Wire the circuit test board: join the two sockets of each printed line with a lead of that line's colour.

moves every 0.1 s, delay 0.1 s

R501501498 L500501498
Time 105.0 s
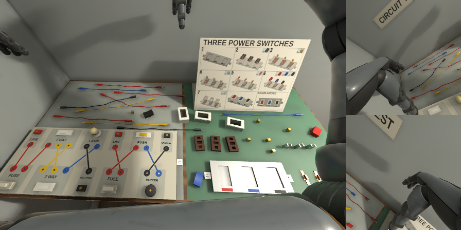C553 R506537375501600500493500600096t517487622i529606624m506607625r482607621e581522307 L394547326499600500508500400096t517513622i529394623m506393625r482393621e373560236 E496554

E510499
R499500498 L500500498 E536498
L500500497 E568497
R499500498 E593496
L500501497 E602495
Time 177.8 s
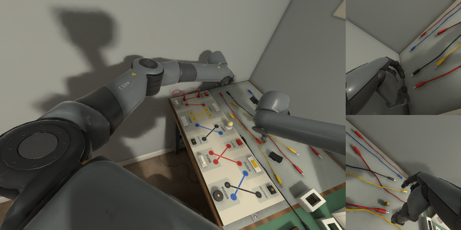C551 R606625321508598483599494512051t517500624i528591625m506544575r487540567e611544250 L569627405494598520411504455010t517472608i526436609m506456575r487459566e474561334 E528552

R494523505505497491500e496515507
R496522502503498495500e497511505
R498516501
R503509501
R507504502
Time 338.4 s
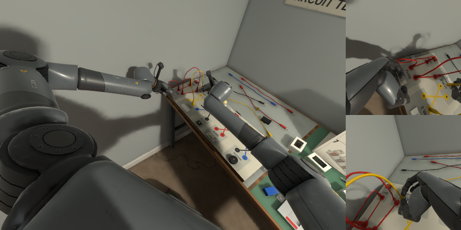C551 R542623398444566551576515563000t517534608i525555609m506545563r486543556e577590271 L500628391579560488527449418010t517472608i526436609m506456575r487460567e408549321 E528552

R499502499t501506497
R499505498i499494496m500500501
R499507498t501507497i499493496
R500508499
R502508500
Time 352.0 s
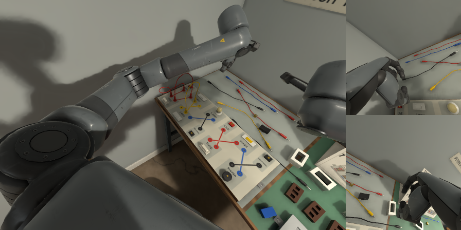C552 R605584311514599498594488531009t517528608i526565609m506544575r487540566e616526223 L558587383491600499444494417010t517472608i526436609m506456575r487460567e461567333 E528552

L515503500
L503517521497499501500
L498510514
R497498496 L498499499 B499500500
L498495491501501499500
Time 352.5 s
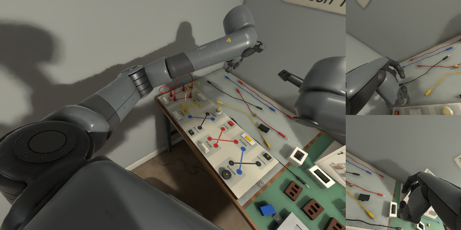C552 R606587315512599496594490531009t517528608i526565609m506544575r487540566e614527227 L563587382492600499439494421010t517472608i526436609m506456575r487460567e464566332 E528552

hold
hold
hold
R502511504498500500500t500496500i500504500 L499513507501501500500t500504500i500496500
R503518499496501500500t500490501i501509500 L498519506504503501500t500509501i501490500
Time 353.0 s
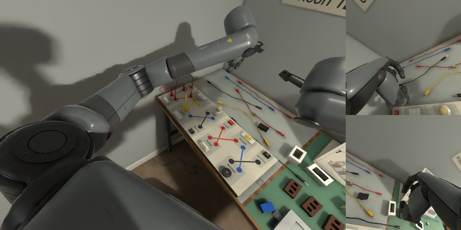C552 R607587315512599496594489531010t517528608i526565609m506544575r487540566e615527228 L564587382493600500438496421010t517473608i526436609m506456575r487460567e465566334 E528552

R504527496496501501500t500486503i501514502 L497528507505503501500t500514503i501485503
R506535497497500501500t500484509i501516509 L497536511504503501500t500516509i501483510
R508541499497500501500t500485513i501514515 L497543514503503500500t500515513i501484515
R508541500496501500500t500488511e502514504 L498543514504503500500t500512511i501491511
R507541499497501500500t500493506i500506505 L498542511504503501500t500507506i500495505
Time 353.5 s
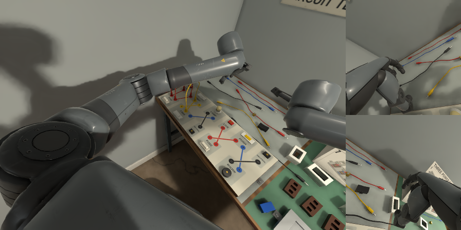C551 R612604315511599489595493531043t517506620i527587622m506544575r487540566e616533231 L564605389491599508434500425044t517494620i527411623m506456575r487460567e464573333 E528552

R505538498497500501500 L497539509504503500500
R503533497497500501500t500499501 L496534506504502500500
R501526499498500500500t500499500 L498526504503502500500t500501500
R500515499 L498515501502502500500
R498505499499500500500
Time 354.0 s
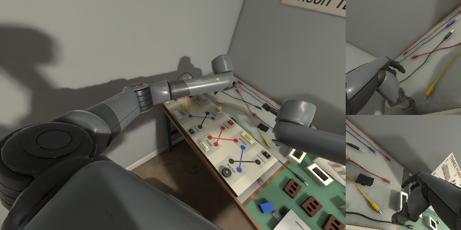C551 R615622314510598483595495531049t517502624i528591625m506544575r487540566e616541236 L564623394490598515430504429050t517499624i528408625m506456575r487460567e464579330 E528552

L497500498
R498499500
R498498500501501500500t500502499i500496497 L497500499499499500500t500498500i500502500
R497493498501503501500t500507494i499490489 L497495499498496500500t500494495i499507492
R495488496501506502500t500513485i499488485 L495489498496492500500t500489488i499511487e523487500
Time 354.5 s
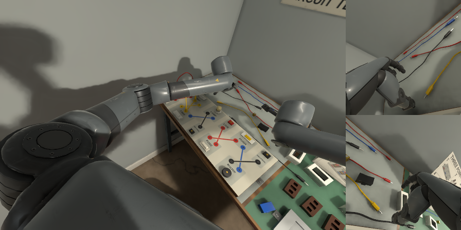C551 R615621314510598484595495530046t517503623i527587623m506544575r487540566e616541236 L563623394489598515431503428049t517498624i528410625m506456575r487460567e464580330 E528552

R491486492502509503500t500511486i499490489 L491487495495488501500t500488485i499511485
R488488489503511504500t500509491i499490495 L488490493495484501500t500490489i499510491
R487495490504512504500t500510497i499490499e501497494 L489497490496483502500t500490495i499510497
R488503495505512503500t500510499i499494500 L491505488498483502500t500491498i499510499
R490511500505512503500t500509500i499495500 L495512487501482502500t501490500i500505500
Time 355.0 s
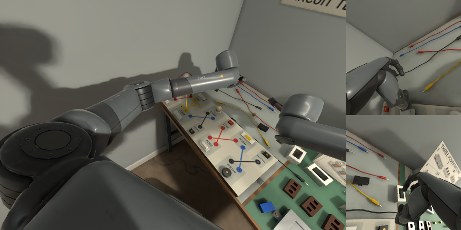C551 R610616310501599489599501511019t517521608i526569609m506544575r487540566e617539234 L559619391485599504452496412021t517480608i526429609m506456575r487460567e466578331 E528552

R492515503505511504500t501498499i500497499 L498517488502483502500t501495500i500503500
R495514502504508503500t501505497i499490495m500500497r500500498 L499516492503486502500t501502499i500502499m500500499r500500499
R497510501503505501500t500499500i500498500m500500499r500500501 L498513495503489502500t500505500i500502500m500500501r500499500
Rt500501501m500500501r500500501 L498508496502494501500t500499500i500502500m500500501r500500501
R497501500500501500500t500500501i500500501m500500501r500500501 Lr500500501
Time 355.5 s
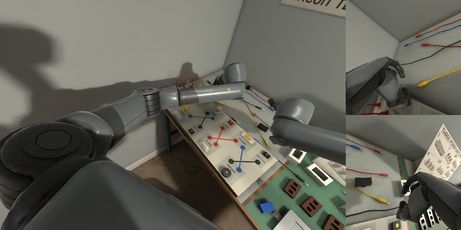C551 R608623311495600496600505496010t518526607i525562608m506544574r487540566e616542235 L559626386481598504477500403015t518477608i526434609m506456575r487459566e471581327 E528552

Rt501510497i499491496m500500498r500501498 Lt500495500
R498500500t500502499i500499499m500500501r500501500 Lt500497499i500504499m500500499r500500499
Rt499499501i500505502m500500501r500500501 Lt500499500i500501500
Lt500498499i500502499
R497500499 Lt499500500i500498500
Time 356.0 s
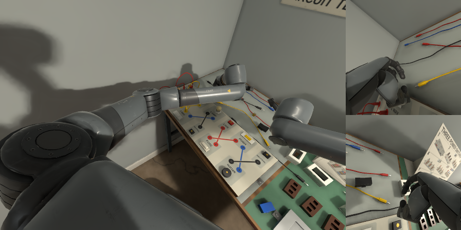C551 R608623312495600496600505496008t517529607i525563608m506544575r487540567e616542236 L559626386481598504477500403009t518472608i525437608m506456575r487460566e472581327 E528552

hold
Li500498501
hold
hold
L502506497503500505500
L506511496506501510500
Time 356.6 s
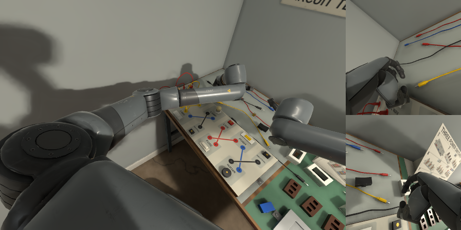C551 R607622311495600496600505496010t517528608i526565609m506544575r487540567e617542236 L559626386480598505477500403010t517472607i526435609m506456575r487460566e472581327 E528552

L508514494508501512500
L508515494508501512500
L510516490508502511500
L510517487507502511500
L504516489507502511500e552491462
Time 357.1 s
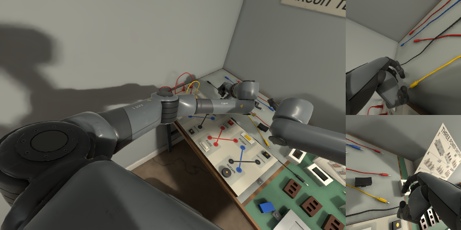C551 R607622311495600496600505496010t517528608i526565609m506544575r487540567e616542236 L565634384459589519474508404010t517472607i526435609m506456575r487460566e486580321 E528552

L495508494505501508500e538491471
L492501498e527493478
L491500497500499500500e521494480
Le519496481
hold
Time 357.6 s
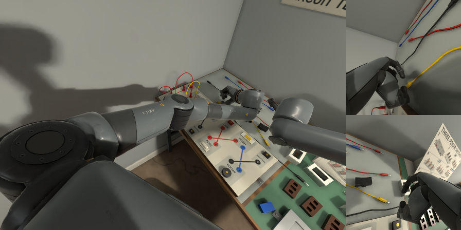C551 R607622311495600496600505496010t517528608i526565609m506544575r487540567e617542236 L567637383451583524473512404010t517472607i526435609m506456575r487460566e496578314 E528552

L492500494499501500500
L494495494498502497500e508502490
L492487499498502494500e500503497
L484484506498501491500
L482480509496501489500
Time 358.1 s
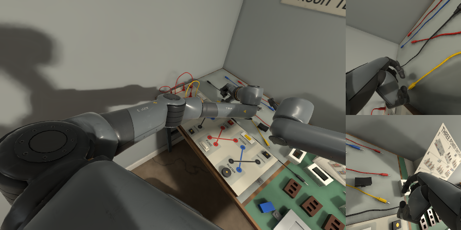C551 R607622311495600496600505496010t517528608i526565609m506544575r487540567e616542236 L566633384457587524472512405010t517472607i526435609m506456575r487460566e491580317 E528552

L481479511495502487500
L482481512495502486500
L484487510494501486500
L488493504493499487500
L495502497494497492500
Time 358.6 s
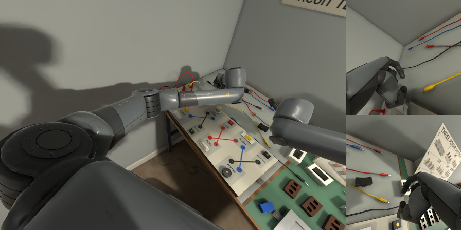C551 R607622311495600496600505496010t517528608i526565609m506544575r487540567e617542236 L558624390480597516473510404010t517472607i526435609m506456575r487460566e472582327 E528552

L502510491496494497500
L505511491497495500500
hold
L498501498
hold
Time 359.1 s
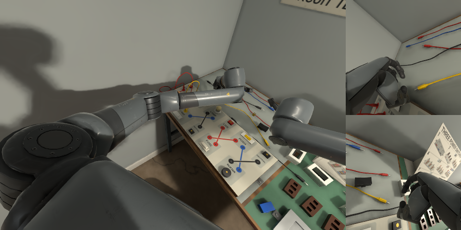C551 R607622311495600496600505496010t517528608i526565609m506544575r487540567e616542236 L560627387484598509479505402010t517472607i526435609m506456575r487460566e472584326 E528552

hold
L500504497502500503500
L503508495504500509500
L506511493505501512500
L507513493506501513500
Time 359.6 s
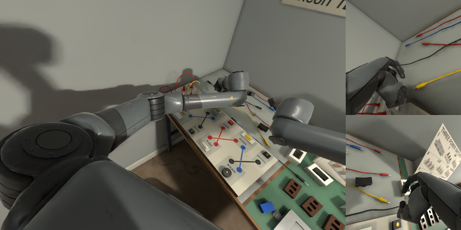C551 R607622311495600496600505496010t517528608i526565609m506544575r487540567e617542236 L561629386475596513478507403010t517472607i526435609m506456575r487460566e476583325 E528552

L505516493506501513500
L505516491506502513500
L504516489506502513500e553487465
L498512492505501511500e548487466
L493503497503499506500e536489470
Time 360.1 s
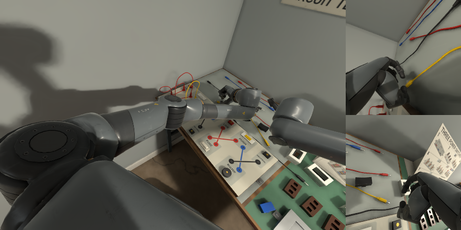C551 R607622311495600496600505496010t517528608i526565609m506544575r487540567e616542236 L565637383452585524473512404010t517472607i526435609m506456575r487460566e492580316 E528552

L491499497
L490498496500500500500
hold
hold
L494502490498502499500e514503482
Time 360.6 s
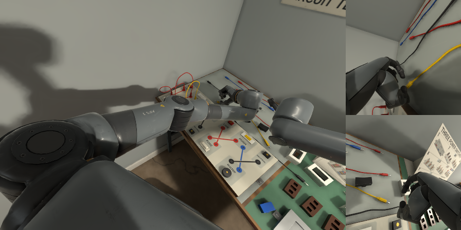C551 R607622311495600496600505496010t517528608i526565609m506544575r487540567e617542236 L565637385449582525474513404010t517472607i526435609m506456575r487460566e497578314 E528552

L496492493498503495500e505507490
L491485500498502492500e496504501
L485481508496502490500
L483478511495503487500
L481479513494503485500
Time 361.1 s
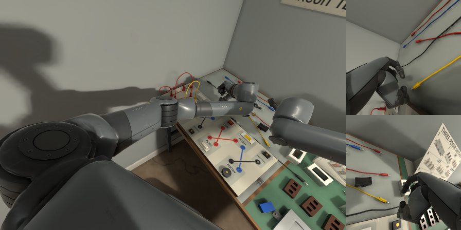C551 R607622311495600496600505496010t517528608i526565609m506544575r487540567e616542236 L563631386462590523472513405010t517472607i526435609m506456575r487460566e486583319 E528552

L481483513494502486500e486502506
L485488508493501487500
L492495500493498488500
L499503492495495493500
L505510487497494499500
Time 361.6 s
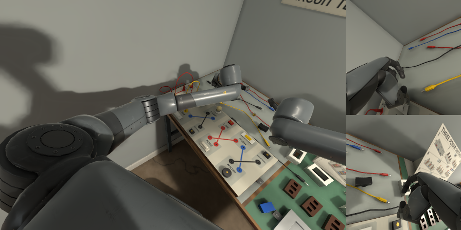C551 R607622311495600496600505496010t517528608i526565609m506544575r487540567e617542236 L558624390485598512475508404010t517472607i526435609m506456575r487460566e470587324 E528552

L504508490
L501503496
hold
hold
L501505497502500506500
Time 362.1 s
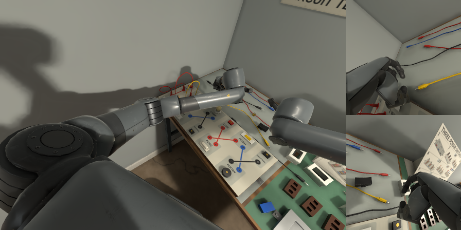C551 R607622311495600496600505496010t517528608i526565609m506544575r487540567e617542236 L560627387484598510479507403010t517472607i526435609m506456575r487460566e473588323 E528552

L505510494504500511500
R499501499 L507513492505500513500
L507515493506501513500
L506516493506501513500
L504517491505501513500e552481471
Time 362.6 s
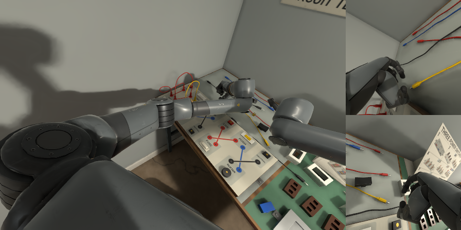C551 R607622311495600496600505496010t517528608i526565609m506544575r487540567e616542236 L563633385464592518476510403010t517472607i526435609m506456575r487460566e483585319 E528552

L500514491505501513500e550480468
L495506495504500509500e541483471
hold
L491499496500500500500
hold
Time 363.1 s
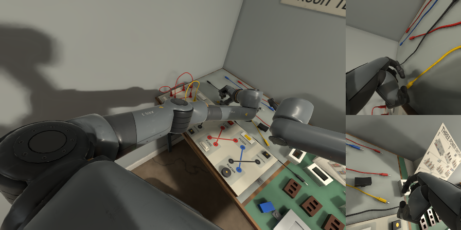C551 R607622311495600496600505496010t517528608i526565609m506544575r487540567e616542236 L565637385450583524474512404010t517472607i526435609m506456575r487460566e496580313 E528552

hold
hold
L492500493500500500500
L493500492499501499500e516498484
L494492495498503495500e507503492
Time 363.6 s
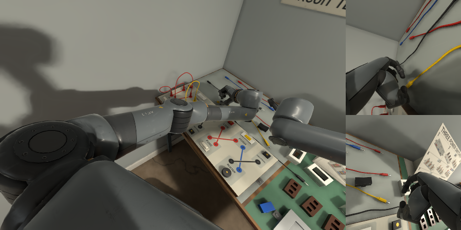C551 R607622311495600496600505496010t517528608i526565609m506544575r487540567e616542236 L565637384450583524474513404010t517472607i526435609m506456575r487460566e496580313 E528552

L491486501497503493500
L487484506497502490500
L485482510496503487500
L482484514495503487500
L482487514494502487500
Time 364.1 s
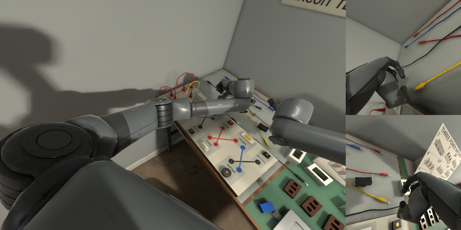C551 R607622311495600496600505496010t517528608i526565609m506544575r487540567e616542236 L561629388467592522472512405010t517472607i526435609m506456575r487460566e482586320 E528552

L487490506494501487500
L493494497494499488500
L500500489495497493500
L505505485496495498500
L504506489
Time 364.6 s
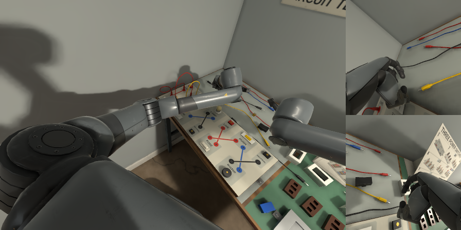C551 R607622311495600496600505496010t517528608i526565609m506544575r487540567e617542236 L559626388485598512475508403010t517472607i526435609m506456575r487460566e472589323 E528552

hold
hold
hold
hold
hold
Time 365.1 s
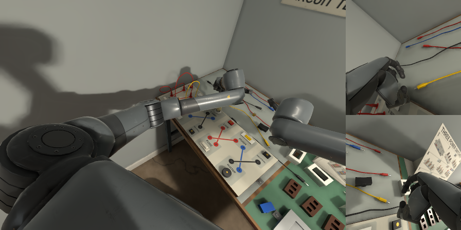C551 R607622311495600496600505496010t517528608i526565609m506544575r487540567e617542235 L560627387484598510477507403010t517472607i526435609m506456575r487460566e474589322 E528552

L498500499
L497500498
hold
hold
hold
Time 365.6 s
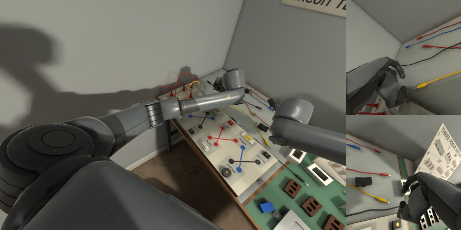C551 R607622311495600496600505496010t517528608i526565609m506544575r487540567e617542236 L560627386484598510477507403010t517472607i526435609m506456575r487460566e473590322 E528552

L498500499
R498500500e501501495 Le519493499
R498499500e501503494 Le518496499
Re501507493 Le519500500
Re501509492 Le519502500
Re501511492 Le519504500
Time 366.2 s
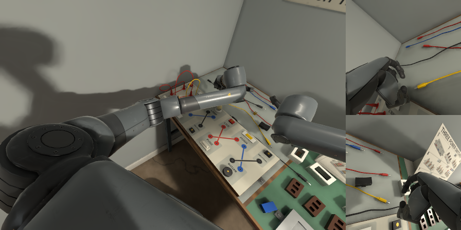C551 R607619311495600496600505496010t517528608i526565609m506544575r487540567e617540235 L560624386484598510477507403010t517472607i526435609m506456575r487460566e473588322 E528552

Re501511492 Le519504501
Re501512492 Le519504501
R498500500e501511493 Le519503500
Re501510493 Le519501499
R498501500e501508494 L498501499e518498499
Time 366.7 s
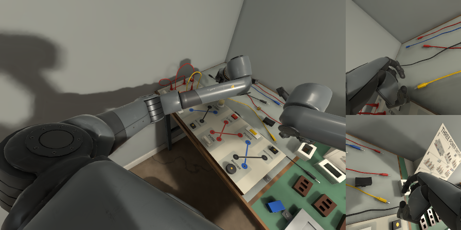C551 R608609311495600496600505496010t517528608i526565609m506544575r487540567e617536233 L560614387484598510477507403010t517472607i526435609m506456575r487460566e474585324 E528552

Le517495498
hold
hold
hold
L502506497502500506500
L505511495505500511500
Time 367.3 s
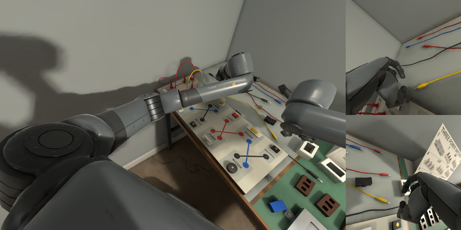C551 R608607311495600496600505496010t517528608i526565609m506544575r487540567e617535233 L560612387484598510477507403010t517472607i526435609m506456575r487460566e474585325 E528552

L508513494506500513500
L507515494506500513500
L506516494506501513500
L505517494505501513500
L503516494505500513500
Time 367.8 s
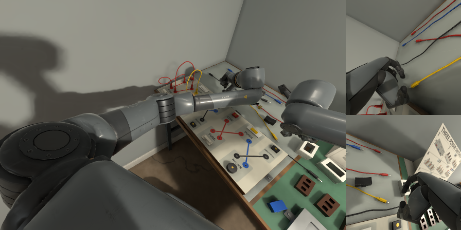C551 R607607311495600496600505496010t517528608i526565609m506544575r487540567e617535233 L564619385461590520475511404010t517472607i526435609m506456575r487460566e486581321 E528552

L500515495505500512500
L497512496504501507500e533487479
L494510496e522490486
L492509497500500500500e520492485
L493509496e522492483
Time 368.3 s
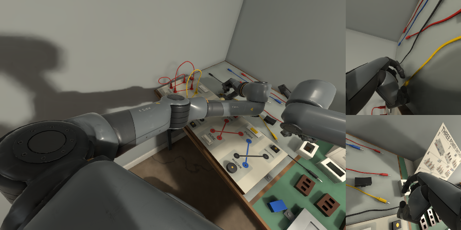C551 R607608311495600496600505496010t517528608i526565609m506544575r487540567e616535233 L565626384447580527472514405010t517472607i526435609m506456575r487460566e495578315 E528552

L495505496e521492484
hold
Lt501500500
hold
Lt501497500i500502500
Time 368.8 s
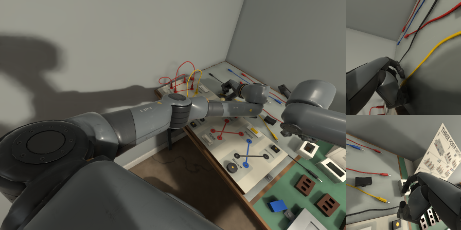C551 R608607312495600496600505496010t517528608i526565609m506544575r487540567e617535233 L566627385447580527473514405009t517472607i526436608m506456575r487460566e496577316 E528552

L494503496t501495500i500504500
hold
Li500504500
Li500504500
Lt500498500i500504500
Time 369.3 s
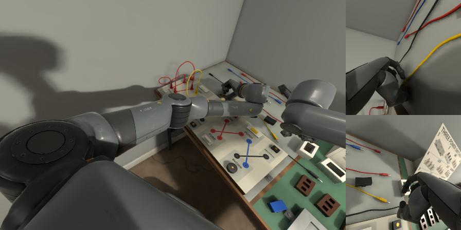C551 R608607311495600496600505496010t517528608i526565609m506544575r487540567e617535233 L566627385447580527473514405004t518467607i525439608m506456575r487460566e496577315 E528552

L493503495t500498500i500504500
Lt500497500i500504500
Lt500497500i500504500
Lt500499499i500501499
Lt501496497i500504497m500500498r500500498
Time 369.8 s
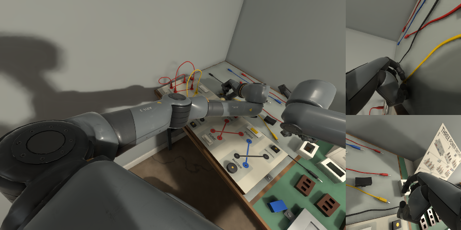C551 R608607311495600496600505496010t517528608i526565609m506544575r487540567e617535233 L566627385447580527473514405000t517465608i525443609m506456575r487460566e496577315 E528552

Lt501492495i499508495m500500497r500500497
Lt501491496i499509496m500500497r500500497
Lm500500497r500500497
Lt502491496m500500497r500500497
Li499510495m500500497r500500497
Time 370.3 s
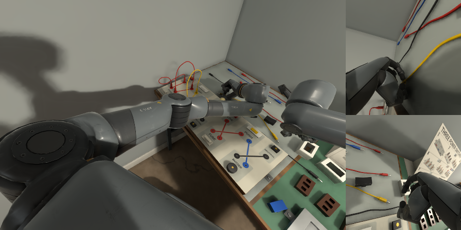C551 R608607311495600496600505496010t517528608i526565609m506544575r487540567e617535233 L566627385447580527473514405000t516464607i525443608m506456571r487460563e496577315 E528552

Lt503491496m500500497r500500497
L494502495498501500500
L494499496495502498500m500500497r500499498
L493494498492504495500
L491489501489505493500t502493497i499507496m500500497r500499498
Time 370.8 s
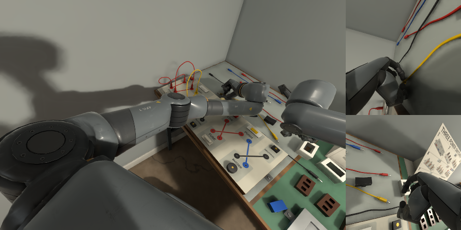C551 R607607311495600496600505496010t517528608i526565609m506544575r487540567e617535233 L566627385448582525472512405000t517464607i525443609m506456566r487459558e494577317 E528552

L490488503487506491500t502496499i500504498m500499498r500499498
L491489504486505490500r500499499e497489507
L492490504486503490500
L494489502486501489500t502495498i500505497r500499500
L495490498487500489500t501496498
